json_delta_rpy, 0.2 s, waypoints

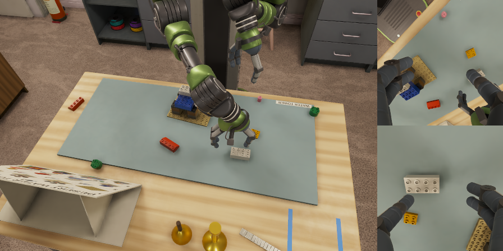R 571 167 71, -1 0 -100, 12 -99 0, 78, tips 0 -48 145, 12 47 146, -12 47 146. L 380 171 211, 0 0 -100, 71 70 0, 79, tips 0 49 145, 12 -48 147, -12 -47 147. Base. Camera 1065 198 816, -57 -20 -80, -24 97 -6

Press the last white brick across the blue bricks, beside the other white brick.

{"right": {"position": {"x": 2.4, "y": 30.0, "z": -4.0}, "rotation": {"roll": 0.4, "pitch": -0.3, "yaw": 0.0}, "thumb": {"thumb_x": 0.0, "thumb_y": -0.1, "thumb_z": 0.0}, "index": {"index_x": 0.0, "index_y": 0.4, "index_z": 0.0}, "middle": {"middle_x": 0.0, "middle_y": 0.4, "middle_z": 0.0}}, "left": {"position": {"x": 0.0, "y": 0.1, "z": -0.3}, "rotation": {"roll": 0.1, "pitch": 0.0, "yaw": 0.0}, "thumb": {"thumb_x": 0.0, "thumb_y": 0.5, "thumb_z": -0.5}, "index": {"index_x": 0.0, "index_y": 0.4, "index_z": -0.4}, "middle": {"middle_x": 0.0, "middle_y": -0.3, "middle_z": 0.0}}}
